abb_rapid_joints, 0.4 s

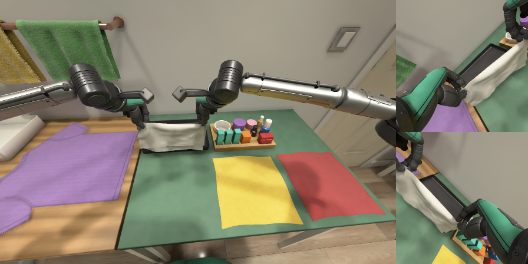R joints 97 42 -88 112 57 -73 63, 528 -63 955, -1 0 -100, 98 19 -1, 0, tips 15 45 122, 23 56 125, 5 54 123, -11 43 56, -22 42 51. L joints 96 56 -87 116 60 -69 55, 530 146 955, 0 1 -100, -99 17 0, 0, tips 17 -46 121, 24 -58 125, 5 -55 124, -10 -43 56, -22 -42 51. Torso joints 229. Base. Head -5 36. Camera 149 -8 1283, 71 -7 -70, -9 -100 1
T_ROB_R: MoveAbsJ [96.9,42.0,-87.9,111.7,57.4,-73.4,63.5], vmax, fine, tool0;
T_ROB_R: g_MoveTo 0.0;
T_ROB_R: Set_thumb [15.5,44.8,121.8];
T_ROB_R: Set_index [22.6,56.0,124.8];
T_ROB_R: Set_middle [5.2,53.8,123.1];
T_ROB_R: Set_ring [-10.6,42.9,55.9];
T_ROB_R: Set_little [-21.9,41.6,51.2];
T_ROB_L: MoveAbsJ [96.0,55.8,-86.9,115.6,59.7,-68.9,55.1], vmax, fine, tool0;
T_ROB_L: g_MoveTo 0.0;
T_ROB_L: Set_thumb [16.8,-45.8,121.2];
T_ROB_L: Set_index [23.9,-58.3,125.2];
T_ROB_L: Set_middle [4.8,-54.5,124.1];
T_ROB_L: Set_ring [-9.8,-43.4,56.2];
T_ROB_L: Set_little [-22.2,-41.7,50.8];
Set_torso [229.1];
Set_base [0.0,0.0,0.0];
Set_head [-5.0,36.1];

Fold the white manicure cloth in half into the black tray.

T_ROB_R: MoveAbsJ [95.8,40.5,-88.0,106.9,57.0,-71.1,60.8], vmax, fine, tool0;
T_ROB_R: Set_thumb [18.7,66.1,111.1];
T_ROB_R: Set_index [20.6,43.2,119.6];
T_ROB_R: Set_middle [5.1,44.5,118.2];
T_ROB_R: Set_ring [-10.8,43.1,55.5];
T_ROB_R: Set_little [-21.2,41.3,52.0];
T_ROB_L: MoveAbsJ [94.9,52.6,-86.9,110.2,59.4,-67.3,53.2], vmax, fine, tool0;
T_ROB_L: Set_thumb [18.6,-65.6,111.1];
T_ROB_L: Set_index [20.9,-44.6,120.0];
T_ROB_L: Set_middle [5.3,-44.2,118.7];
T_ROB_L: Set_ring [-9.9,-43.2,56.3];
T_ROB_L: Set_little [-21.9,-41.7,50.7];
Set_base [-0.1,0.0,0.0];
Set_head [-5.0,36.0];
